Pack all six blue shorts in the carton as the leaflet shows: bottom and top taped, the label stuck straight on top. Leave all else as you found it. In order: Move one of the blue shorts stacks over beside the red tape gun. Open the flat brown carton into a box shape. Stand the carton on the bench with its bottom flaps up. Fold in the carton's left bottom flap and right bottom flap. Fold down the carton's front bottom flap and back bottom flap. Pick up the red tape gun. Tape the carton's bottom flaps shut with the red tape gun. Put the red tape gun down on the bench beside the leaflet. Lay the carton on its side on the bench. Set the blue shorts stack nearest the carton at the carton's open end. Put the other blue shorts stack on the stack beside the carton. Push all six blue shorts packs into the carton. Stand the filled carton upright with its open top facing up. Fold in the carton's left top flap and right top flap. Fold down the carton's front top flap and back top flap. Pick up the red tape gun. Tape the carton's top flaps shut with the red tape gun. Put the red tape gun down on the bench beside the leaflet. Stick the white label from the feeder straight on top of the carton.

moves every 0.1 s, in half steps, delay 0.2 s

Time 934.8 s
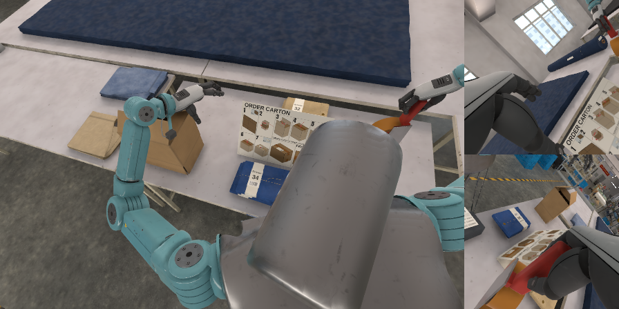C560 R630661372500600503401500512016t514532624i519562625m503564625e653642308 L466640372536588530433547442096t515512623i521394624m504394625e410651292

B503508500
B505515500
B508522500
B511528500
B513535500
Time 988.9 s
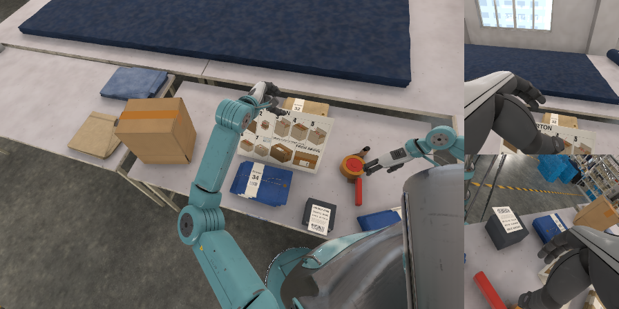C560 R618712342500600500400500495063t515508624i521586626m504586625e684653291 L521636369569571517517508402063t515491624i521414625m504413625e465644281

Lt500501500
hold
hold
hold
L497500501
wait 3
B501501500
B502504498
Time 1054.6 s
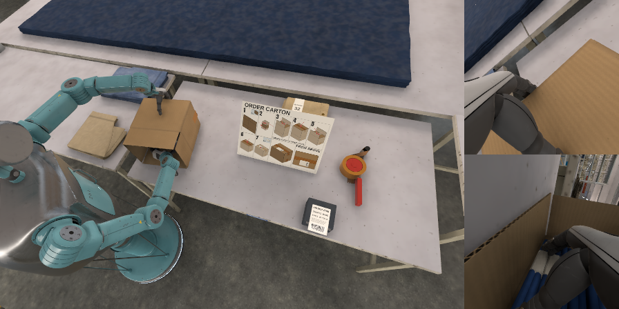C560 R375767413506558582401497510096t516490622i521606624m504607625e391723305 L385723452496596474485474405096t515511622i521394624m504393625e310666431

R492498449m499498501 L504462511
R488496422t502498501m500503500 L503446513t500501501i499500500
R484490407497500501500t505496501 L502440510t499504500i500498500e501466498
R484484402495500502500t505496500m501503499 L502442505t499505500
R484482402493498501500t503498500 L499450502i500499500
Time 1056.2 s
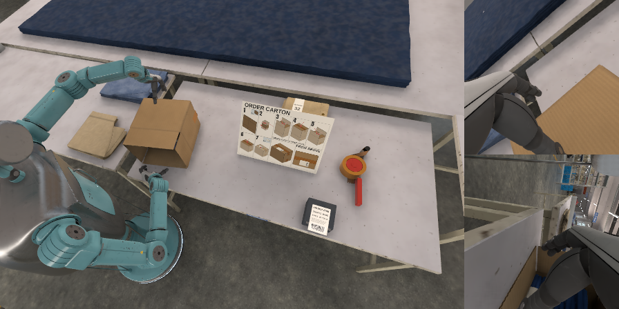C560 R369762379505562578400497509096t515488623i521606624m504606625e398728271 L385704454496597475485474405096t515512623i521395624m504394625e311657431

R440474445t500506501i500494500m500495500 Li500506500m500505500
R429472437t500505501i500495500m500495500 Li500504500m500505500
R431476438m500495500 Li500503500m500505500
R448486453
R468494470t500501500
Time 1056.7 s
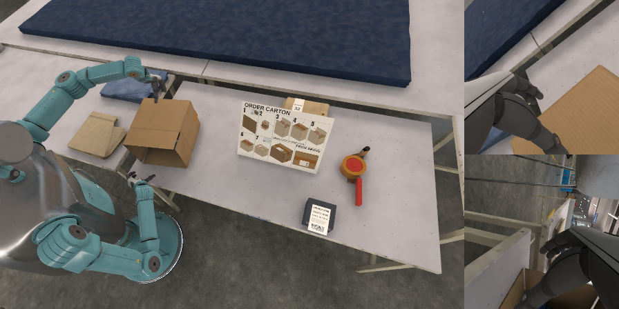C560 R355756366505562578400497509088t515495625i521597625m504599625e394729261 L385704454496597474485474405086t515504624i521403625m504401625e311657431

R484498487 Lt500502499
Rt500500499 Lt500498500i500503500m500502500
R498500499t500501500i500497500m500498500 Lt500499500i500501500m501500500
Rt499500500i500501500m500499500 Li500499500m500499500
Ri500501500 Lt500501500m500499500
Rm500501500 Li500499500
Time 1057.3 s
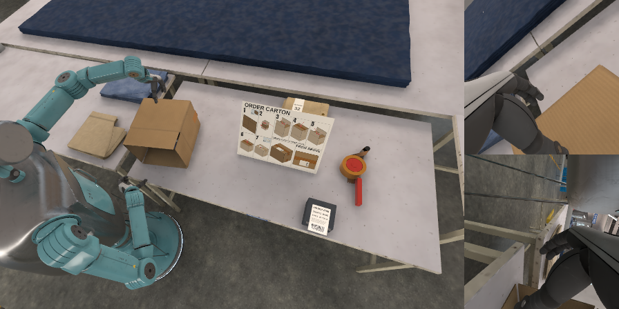C560 R349754361505562578400497509083t515497625i521596625m504596625e390730255 L385704454496597475485474405083t515502625i521404625m504404625e311657431

hold
L501498498
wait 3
Rt500501500 B501497504
B503489513
B506477527
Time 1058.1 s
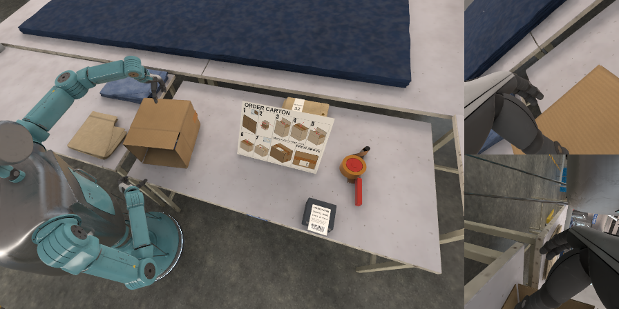C560 R349754361505562578400497509084t515497625i521596625m504596625e391730255 L385704454496597474485474405084t515503625i521403625m504404625e311657430

B510466541
B514457553
B517450561
B519445567
B519443570
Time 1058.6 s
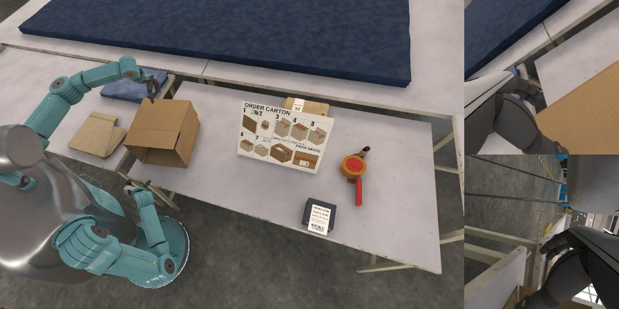C560 R357754357492562578400497492084t515498625i521596625m504596625e416730260 L377704455500597474501474403084t515503625i521403625m504404625e308657419

B519443571
B519445567
L499502502 B517450561
B514458552
B510467541
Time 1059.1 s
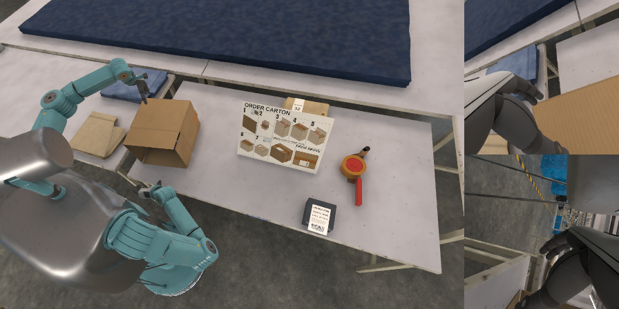C560 R371754353473562574405497468084t515498625i521596625m504596625e448730272 L366704453506597475525474407084t515503625i521403625m504404625e307657404

B507478528
B503489514
hold
hold
hold
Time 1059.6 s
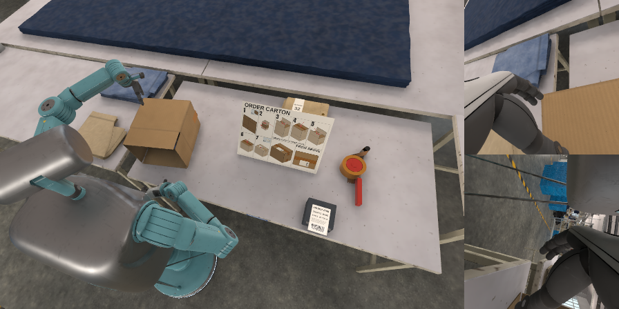C560 R377754353465562570410496457084t515498625i521596625m504596625e466730283 L361704452509597476535474410084t515503625i521403625m504404625e309657394

hold
hold
hold
R503500499 L497498501
R516500499 L489488504
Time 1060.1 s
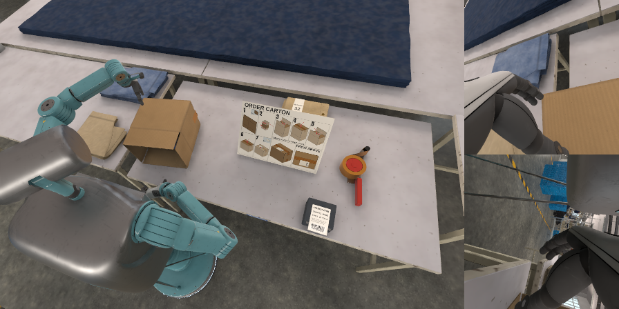C560 R377754353465562570409497458084t515498625i521596625m504596625e466730283 L361704452509597476535474410084t515503625i521403625m504404625e309657394

R535500498497504501500 L474476507501500498500
R565502504489510504500 L450462510505504494500
R591506515483518507500 L431454512508506488500
R605510531477526511500 L422456512511508483500
R608512544470532514500e546464490 L424468508513510480500
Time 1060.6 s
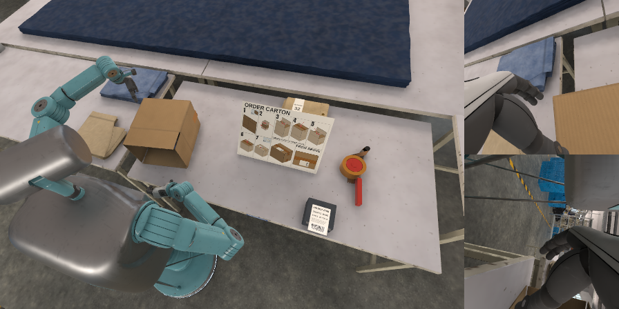C560 R390755354468566568407491465084t515498625i521596625m504596625e475724280 L351697454513597479532476408084t515503625i521403625m504404625e299655392

R603510554469536518500e530476497 L430484505515510479500
R592510562468538519500 L438496502516510477500
R581508566466540523500 L446508500516512477500
R574504567467540526500 L454514497516512477500
R565500567469538527500 L460522495516512477500
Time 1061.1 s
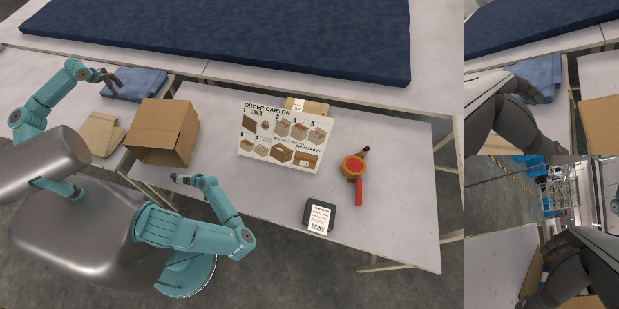C560 R416758368476580555405470502084t515498625i521596625m504596625e483718281 L335693456531595490518484403084t515503625i521403625m504404625e277659382

R559500566468538528500 L465528494514512476500
R552498565469538529500 L471532492514510476500
R548494565471538530500 L475536492515510479500
R544492563472536533500 L478540491515510479500
R538492562471536535500 L483544489516512477500
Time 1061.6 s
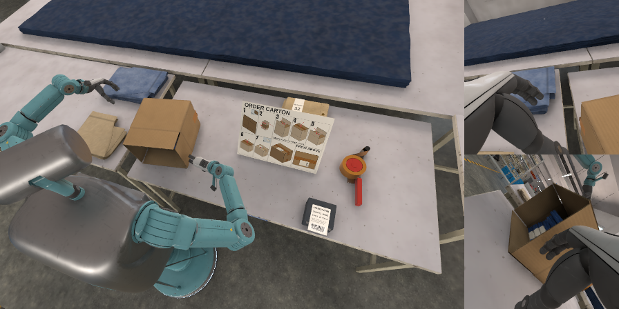C560 R430758383471586541421454541084t515498625i521596625m504596625e482719287 L327699454548588499507495400084t515503625i521403625m504404625e265664372

R532490561473534536500 L488548489514512478500
R526490560475532537500 L490550488514510478500
R523490556477532537500 L496552487514510480500
R518490554477530536500 L497552487514508480500
R509490549480526535500 L502554487512508481500
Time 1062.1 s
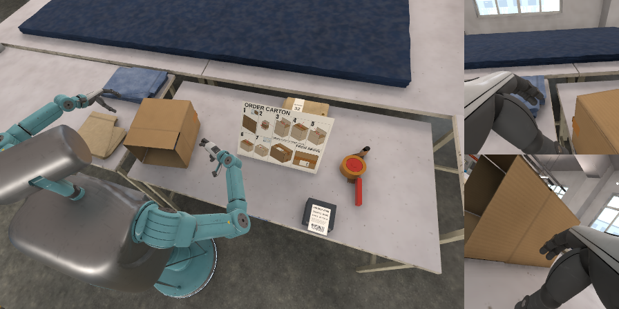C560 R439755401451582530460448576084t515498625i521596625m504596625e478720299 L324712451566575505496510401084t515503625i521403625m504404625e256669362

R503490547481524533500 L506556488511508483500
R497492546482524531500 L512558486512508486500
R493492546485524530500 L516560486512508486500
R483494547484522532500 L524572483511508483500
R471494553485522535500 L531584478511508483500e539620473
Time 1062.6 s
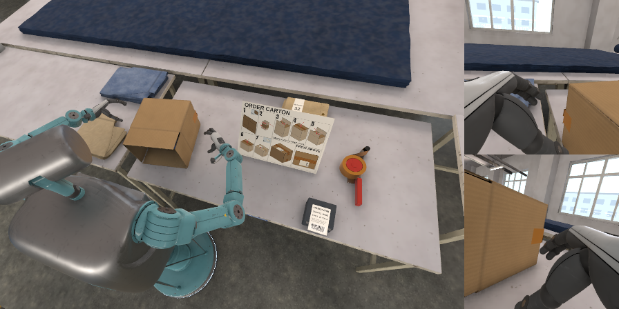C560 R439752412435570530492455589084t515498625i521596625m504596625e474721306 L326725448576565507492520402084t515503625i521403625m504404625e257678360

R456496552485520533500 L540592475512506486500e554630465
R447498547488516528500 L541592476508504488500e567620465
R453500535492512516500 L539570481505504494500e560586474
R467500521496506507500 L529544488502502496500
R483500507 L514518494
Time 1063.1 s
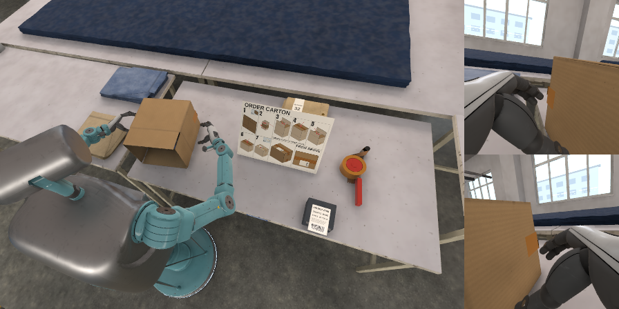C560 R427750426423554534520469593084t515498625i521596625m504596625e463722317 L337748442584554507489530405084t515503625i521403625m504404625e271711351

R495500502 L505504498
hold
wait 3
L499498502
hold
L499500502
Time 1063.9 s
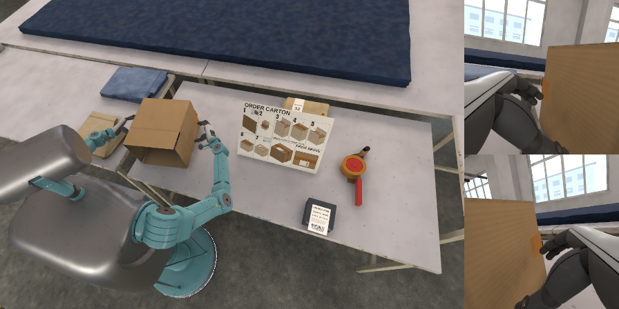C560 R425750427423553534520470593084t515498625i521596625m504596625e462722318 L338751441584553507489530405084t515503625i521403625m504404625e273713351

hold
hold
R496500500 L504500500
R488500501 L512498499
R478498504e500496504 L520498497
R472498506 L528498494
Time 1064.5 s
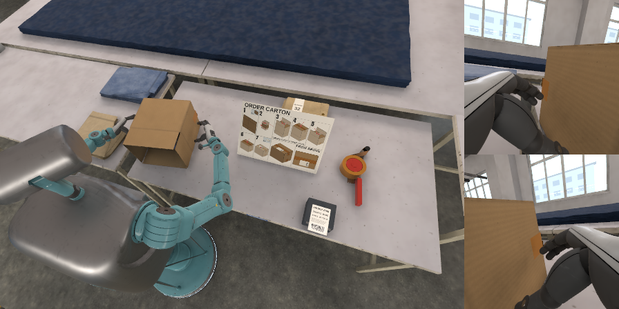C560 R425750427423553534520470593084t515498625i521596625m504596625e462722318 L339750442584553507489530405084t515503625i521403625m504404625e273713351

R475498505 L530498495
R478498504 L524498497
R479498503 L520500497
R476502503t503501500 L520502497
R476506503 L521504495
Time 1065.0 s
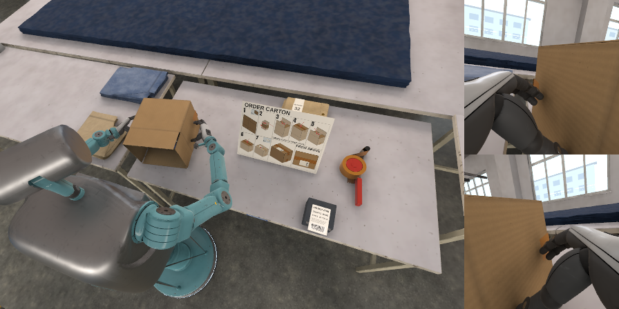C560 R419749428423554534520470593085t511496624i521596625m504596625e461721320 L345749441584553508489530405085t513504624i520403625m504404625e274713352

R474506503t507502500 L522506496t504498500i502500500
Rt508503501 Lt505498500
Rt509504501i502500500 Lt506498500i503500500
Rt510504501 L521506495t507497501i504500500
Rt511504501i503500500 Lt508497501
R474506503t512505502 Lt509497501i504501501
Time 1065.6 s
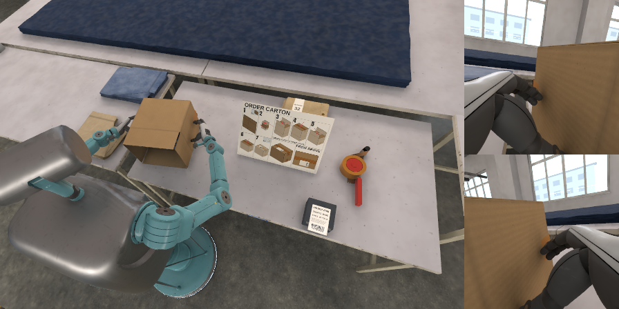C560 R419749428423554534520469593086t511495623i520597625m504596625e461721320 L345749441584554508490530405086t512504624i519403625m504404625e274713352

R471506503t513505502i503499501 L523504494i505501501
R470504503 L526504493t509496502
R467498503t514506502 L528498494t510496502
R465492502 L530490493t511496502i505501501
R465480502496498504500t516507501i503500500 L530480493496504498500t512496501
R466468501490498506500t512504501i503500500 L531468491492504498500t510498501i505501500
R469456495485498508500t508505501i503497501m500498500 L531456487486506497500t508496501i503504500m500502500
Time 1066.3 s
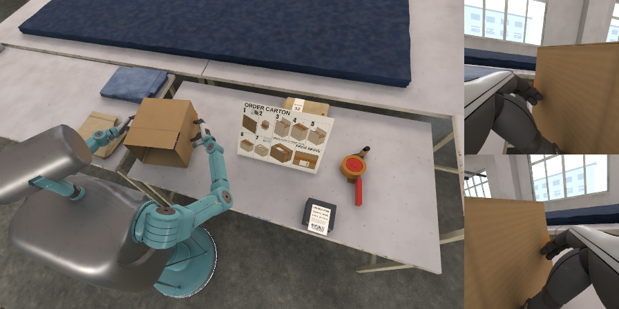C560 R419749429424555534521471593085t509496624i519597625m504596625e464720320 L345749441583555508490529405084t509503624i518403626m504404625e272711353

R470452489478498509500t507509502i503493501m500497500 L531452482477506497500t508491502i503507501m500504500
R471450486472500511500t508508502 L529452479469506500500t509489502i504509502
R473450482467500512500t509506502i506494501 L528454476463506502500t510491502i505507502
R474450476462500512500t510502501i506497501m501500500e517476515 L528456472458508503500t511496501i506505501m501500500
R476452468458500512500t511500501m501501500 L527458469455508504500t511501501i506503501
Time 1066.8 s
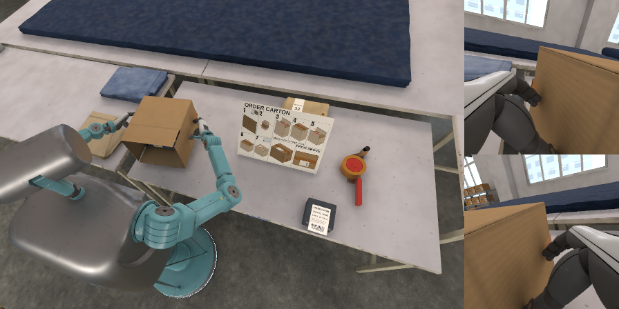C560 R419741426422558525524491597079t504501624i515596625m503594625e471714321 L347740439581558497489510401077t504498624i515404625m504407625e265695361

R478456460454502515500t512499501i506498501 L530462464453510505500t512503501i506502501m501498500
R480460452453502517500t512498501i506498501m501501500 L532466460450510506500t512504501
R482468446453504517500 L533470456449510508500t512504501i506503501
R483476444452504516500t513497501i506497501 L535476457449510508500t512504501i506503501
R485484445451504518500 L535484457449510508500
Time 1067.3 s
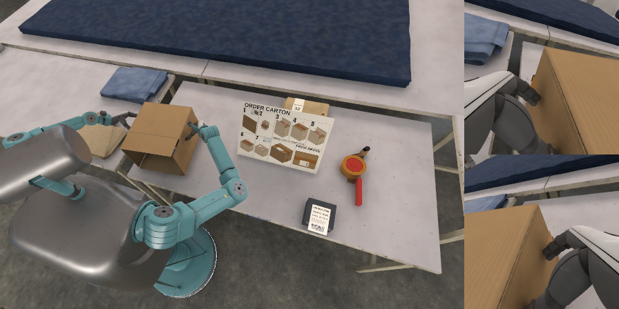C560 R419733415418557504528533590081t502501623i515599624m504596625e478708322 L348733431576557469486467407079t503497623i515401625m504404625e263676369

R485494445450504519500 L535492457449510508500
R483506449448504518500 L537504458446512509500t513503501
R483514453447502520500 L536512460445510510500
R483522462449502521500 L536520464444510512500e562510545
R481528470449500521500 L533528470445508510500
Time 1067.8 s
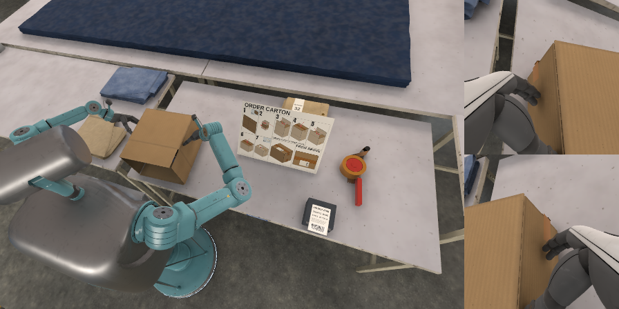C560 R421731401411545489527571565084t503500623i519604623m504596625e481704322 L351731422568545442487429431084t502499623i518397624m504404625e270675376

R481536479452498520500 L532534476450506510500
R480540487459498519500 L530540481457506510500m500499500
R479540492472498515500 L529540483469506504500
R480536495484498510500 L529536483480504499500
R483528494 L523528485
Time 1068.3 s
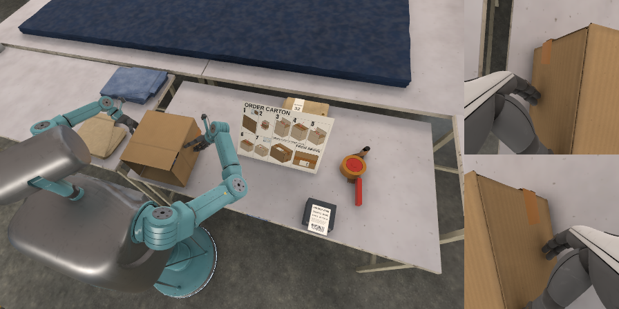C560 R422738396406526478518593532089t508494623i519601624m504596625e478704325 L352738419562527426496407463089t501505622i517399624m504404625e284678385

R486522493496496504500 L518522487493504496500
R495514493 L512514490
R507508490t504504501 L500508496t510495502
R520502488 L488502501
R531496487 L478496504
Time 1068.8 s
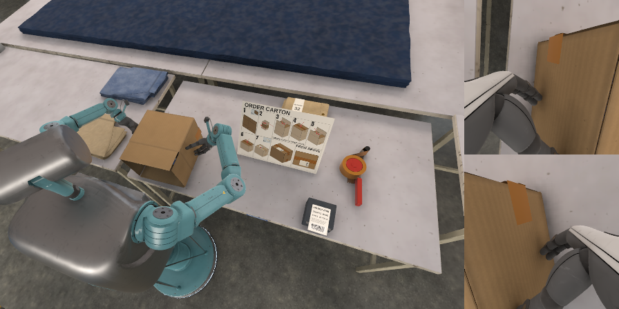C560 R423743394406523476516595528085t513496624i520595625m504596625e476706326 L351743418561522424496405469087t507505623i518404625m504404625e290683386

R532494489i500501500m500501500 L471494508t503500501i500499500
R522494493 L476494508t501501500i500499500
R513498496 L487498504
hold
R500500500 L500500500
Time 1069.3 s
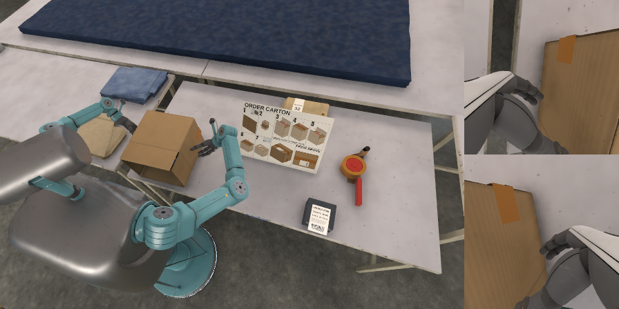C560 R429742392405522476515595527084t515498624i521596625m504596625e479705323 L346742420561521423495405470084t515503625i521404626m504404625e289683386

hold
hold
hold
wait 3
R500486500t500507500i500494500m500494500 Lt500494500i500505500m500506500
R500468500t500512500i500489500m500489500e513486502 Lt500488500i500510500m500511500
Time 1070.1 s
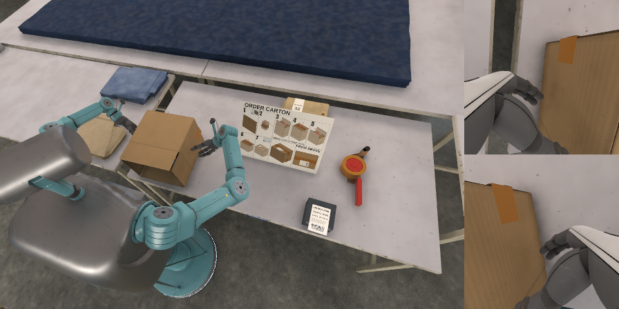C560 R429742392405522475515595527084t515498624i521596625m504597625e479705323 L346742420561521423495405470084t515503624i521404626m504404625e289683386

R500438500t500512500i500488500m500488500e519476503 Lt500488500i500511500m500512500
R500412500t500505500i500497500m500498500e520470505 Lt500499500i500499500m500501500
R500394500t501517499i500490500m500495500e520464510 Lt501490500i500506500m500503500
R500386500t500501500i500499500m500499500 Lt500499500i500502500
R500390500499500502500t500511499i500491499m500494499 Lt500497500m500505500
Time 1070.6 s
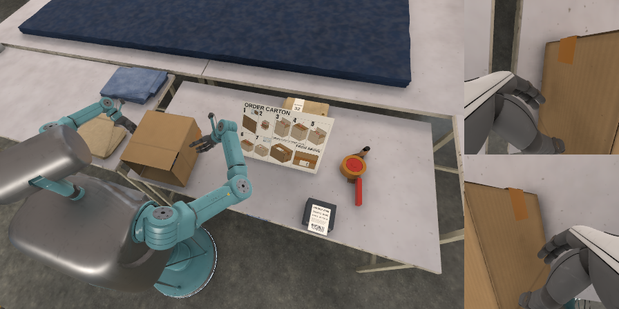C560 R429727392405522476515595527061t515510624i521585625m504587625e484699324 L346742420561521423495405470066t515493624i521411626m504413625e289683386

R500402500t500494500i500501500m500498500 Lt500498500i500501500m500501500
R500428500 Lt501485498i500509499m500504499
R500454500 Lt499500500i500501500m500501500
R499478502 Lt500504500i501500500
Ri500501500 Li500497500
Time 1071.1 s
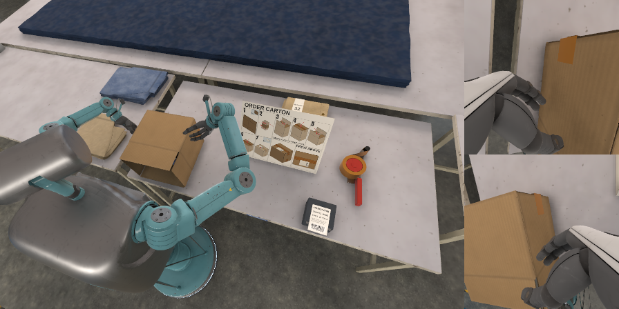C560 R429703392405521476515595527052t515514624i521581625m504582625e486691328 L346742420561521423494405470052t516485624i521418626m504417625e289683386

hold
Lt500501500
R500500500 L500498500
R501488498e496492500 L500488500e499504493
R499470497e487480498 L500470500e505508482
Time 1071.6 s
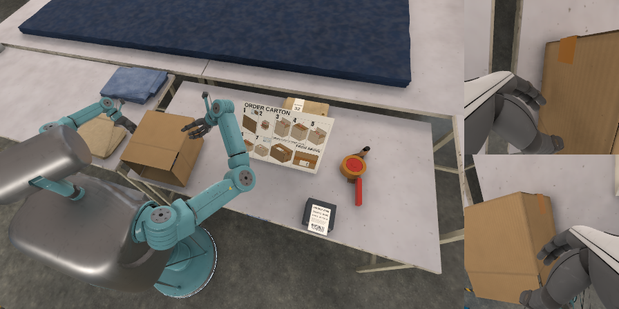C560 R429701392405521476514595527056t515511624i521582625m504582625e486690329 L346742420561521423495405470056t515489624i521418625m504418625e289683386

R499456497e482468500 L500456500e511504479
R500452500e481464502 L499452497e514498480
R500456500e481466502 L500456500500500500500e518496482
R501468503e482470500 L499468502e527494487
Re483482498 L500486500e530500489
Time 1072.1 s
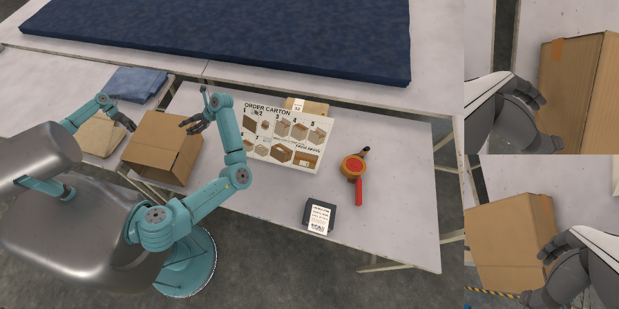C560 R429691391405521476514595527056t515511624i521582625m504582625e483684329 L345732420561521423495405469056t515489624i521418625m504418625e291683382

Le521506495
hold
L502500501
hold
B500501500
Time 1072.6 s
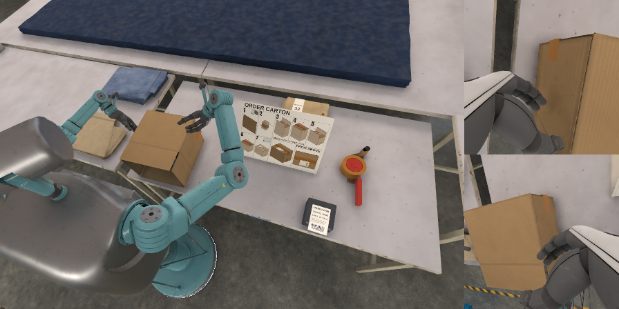C560 R429688392405521476514595527056t515511624i521582625m504582625e480680329 L346729420561521423494405470056t515489624i521418625m504418625e296683380

B502507499
B507520499
B512535498
B515544498
B516544498
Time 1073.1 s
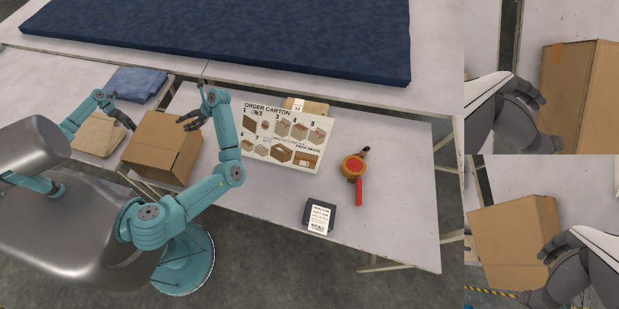C560 R425688395405521476514595527056t515511624i521582625m504582625e477680331 L342729423560522423495405469056t515489624i521418625m504418625e293683382

B513536498
B508523498
hold
hold
hold
